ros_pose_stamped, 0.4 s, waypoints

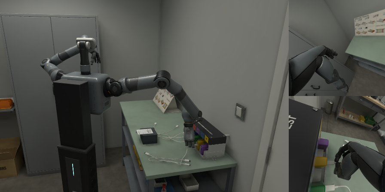R 196 -701 912, 28 -13 -95, -96 -6 -27, 0, tips 15 38 108, 24 51 110, 6 44 70, -13 41 63. L 520 208 1385, 0 0 -100, -100 0 0, 96, tips 17 13 122, 29 -106 123, 6 -107 125, -18 -107 121. Base. Camera -1117 -775 1668, 91 29 -30, 31 -95 1
right_pose: {position: {x: 0.1960, y: -0.7005, z: 0.9117}, orientation: {x: -0.714, y: 0.683, z: -0.146, w: 0.050}}
right_gripper: {position: 0.0000}
right_thumb: {thumb_x: 0.0153, thumb_y: 0.0380, thumb_z: 0.1077}
right_index: {index_x: 0.0243, index_y: 0.0515, index_z: 0.1096}
right_middle: {middle_x: 0.0056, middle_y: 0.0442, middle_z: 0.0699}
right_ring: {ring_x: -0.0132, ring_y: 0.0406, ring_z: 0.0628}
left_pose: {position: {x: 0.5201, y: 0.2079, z: 1.3852}, orientation: {x: 0.707, y: -0.707, z: 0.000, w: 0.000}}
left_gripper: {position: 0.0960}
left_thumb: {thumb_x: 0.0169, thumb_y: 0.0127, thumb_z: 0.1219}
left_index: {index_x: 0.0291, index_y: -0.1060, index_z: 0.1235}
left_middle: {middle_x: 0.0056, middle_y: -0.1069, middle_z: 0.1246}
left_ring: {ring_x: -0.0180, ring_y: -0.1070, ring_z: 0.1210}
base: {forward: 0.0000, left: 0.0000, turn_left: 0.000}

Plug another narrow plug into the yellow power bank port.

right_pose: {position: {x: 0.1974, y: -0.7033, z: 0.9126}, orientation: {x: -0.715, y: 0.682, z: -0.147, w: 0.048}}
right_gripper: {position: 0.0093}
right_thumb: {thumb_x: 0.0174, thumb_y: 0.0274, thumb_z: 0.1073}
right_index: {index_x: 0.0253, index_y: 0.0657, index_z: 0.1090}
right_middle: {middle_x: 0.0056, middle_y: 0.0441, middle_z: 0.0753}
right_ring: {ring_x: -0.0133, ring_y: 0.0402, ring_z: 0.0663}
left_pose: {position: {x: 0.5210, y: 0.2067, z: 1.3849}, orientation: {x: 0.707, y: -0.707, z: 0.000, w: 0.000}}
